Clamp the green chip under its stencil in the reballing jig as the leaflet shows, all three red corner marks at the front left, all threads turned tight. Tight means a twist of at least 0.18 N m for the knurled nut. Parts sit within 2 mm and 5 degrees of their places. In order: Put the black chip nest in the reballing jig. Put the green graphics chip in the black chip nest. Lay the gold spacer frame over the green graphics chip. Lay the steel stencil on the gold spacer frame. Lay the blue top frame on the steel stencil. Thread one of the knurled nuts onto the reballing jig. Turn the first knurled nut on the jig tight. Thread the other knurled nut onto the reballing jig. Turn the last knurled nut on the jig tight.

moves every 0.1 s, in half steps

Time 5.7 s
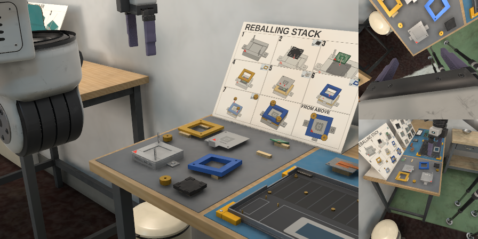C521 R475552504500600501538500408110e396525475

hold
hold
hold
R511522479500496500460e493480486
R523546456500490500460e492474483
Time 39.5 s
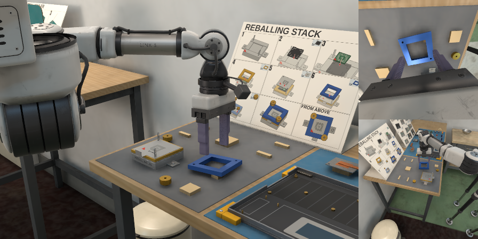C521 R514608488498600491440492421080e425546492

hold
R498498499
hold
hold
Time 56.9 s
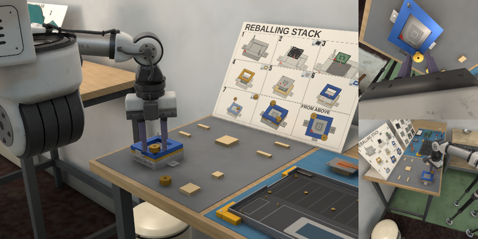C521 R479608492500600500599500513035e391537475

R500500500500382500500e503480497
R500500500499382502500
R500500500500380500500e506474496
R500500500500380500500
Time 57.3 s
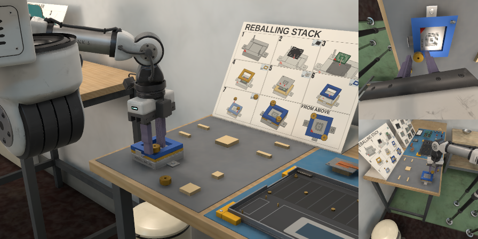C521 R479608492500600500561500579035e393533475

R497500501500390500466
R500500500500432500500
R500500500500476500500
R500500500500496500500
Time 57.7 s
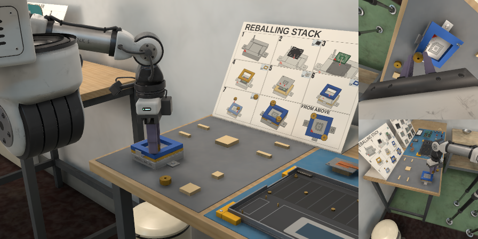C521 R479608492500600500512500599025e393530474

hold
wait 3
R500498500500550500500e502502501
R500498500500600500500
R501498498500618500500e494522504
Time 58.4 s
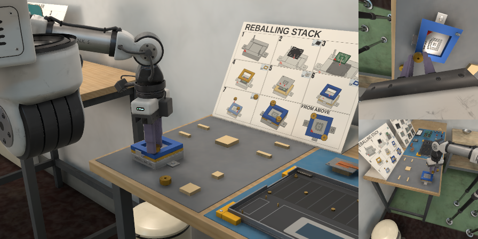C521 R479608492500600500547500588024e393532475

R501498498500618500500
R501498498498618499500e497520503
R501498498498620499500
R501498498500620500500e495518502
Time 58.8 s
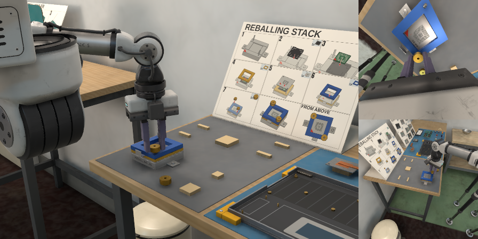C521 R479608492500600500598500518024e392537475

R501498498500618500500
R501500498498618499500e497518503
R501500498498620499500
R499500497499620497500e496514498
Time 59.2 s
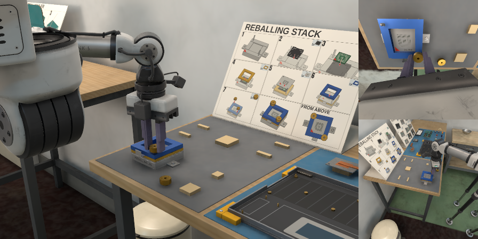C521 R479608492499600500576501435024e391541476

R499500497499620497500
R499500497498618499500e496516500
R501500498500618500500
R501500498500620500500e499512502
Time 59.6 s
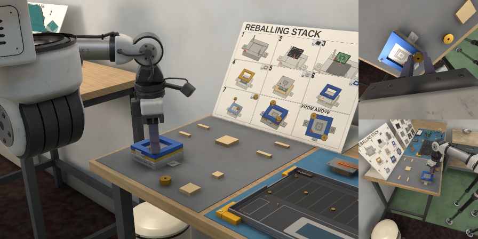C521 R479608492500600500496500400024e391544476

R500500500500620500500
R500500500500618500500e502508501
R500500500500618500500
R500500500500620500500e497514501
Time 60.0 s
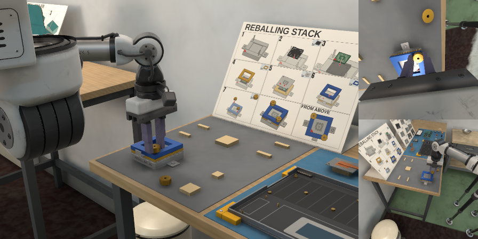C521 R479608492500600500419500441024e391547476

R500500500498620499500
R500500500498618499500e502506501
R500500500500618500500
R500500500501620498500e498510499
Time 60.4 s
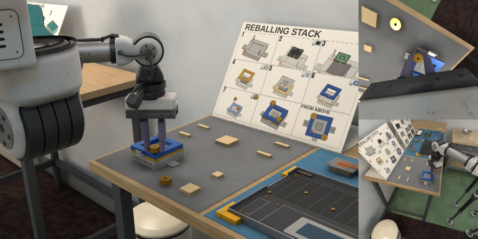C521 R479608492499600500403499526024e391549477

R500500500501620498500
R500500500499618497500e496508498
R501500498498610499510
R501500498500570500500
